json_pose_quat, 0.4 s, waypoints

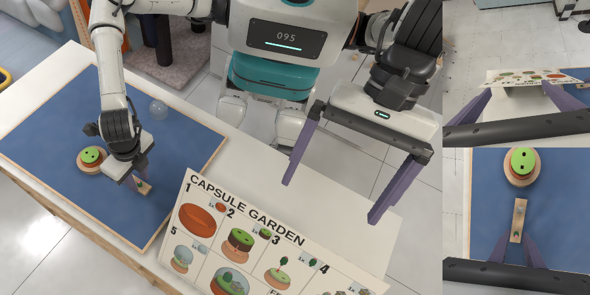R 550 -301 49, 0 0 -100, -94 33 0, 34. L 636 97 388, 48 -12 -87, -24 -97 0, 128. Base. Camera 864 -54 843, -51 -6 -86, -21 98 6
{"right": {"position": [0.550, -0.301, 0.049], "rotation": [0.003, -0.578, 0.816, 0.000], "gripper": 0.034}, "left": {"position": [0.636, 0.097, 0.388], "rotation": [0.029, 0.959, -0.117, 0.256], "gripper": 0.128}, "base": [0.000, 0.000, 0.000]}

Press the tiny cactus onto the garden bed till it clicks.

{"right": {"position": [0.549, -0.300, 0.039], "rotation": [0.004, -0.579, 0.816, 0.000]}}
